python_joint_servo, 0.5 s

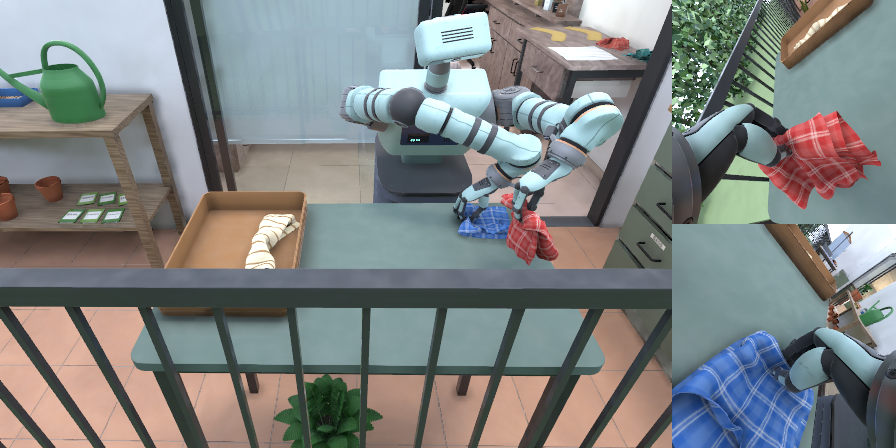R joints 136 11 -103 67 -117 136 -66, 517 53 831, 0 1 -100, -1 -100 -1, 1, tips 14 37 101, 18 50 104, 3 51 103. L joints 115 42 -49 49 125 -100 2, 715 91 987, 3 1 -100, -47 88 0, 0, tips 8 -39 101, 19 -43 104, 5 -50 106. Torso joints 83. Base. Camera 1407 -240 1468, -81 -4 -59, -4 100 -2
right.servo_j([2.376, 0.199, -1.789, 1.176, -2.037, 2.373, -1.147])
right.gripper.move(0.001)
right.move_thumb(0.014, 0.037, 0.101)
right.move_index(0.018, 0.050, 0.104)
right.move_middle(0.003, 0.051, 0.103)
left.servo_j([2.001, 0.725, -0.850, 0.858, 2.180, -1.737, 0.042])
left.gripper.move(0.000)
left.move_thumb(0.008, -0.039, 0.101)
left.move_index(0.019, -0.043, 0.104)
left.move_middle(0.005, -0.050, 0.106)
torso.move(0.083)
base.move(0.000, 0.000, 0.000)

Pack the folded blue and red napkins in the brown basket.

right.servo_j([2.364, 0.194, -1.768, 1.163, -2.079, 2.405, -1.167])
right.gripper.move(0.000)
right.move_thumb(0.014, 0.043, 0.100)
right.move_index(0.017, 0.042, 0.103)
right.move_middle(0.004, 0.046, 0.103)
left.servo_j([2.002, 0.725, -0.850, 0.856, 2.181, -1.737, 0.041])
left.move_thumb(0.017, -0.061, 0.089)
left.move_index(0.016, -0.027, 0.095)
left.move_middle(0.004, -0.036, 0.100)
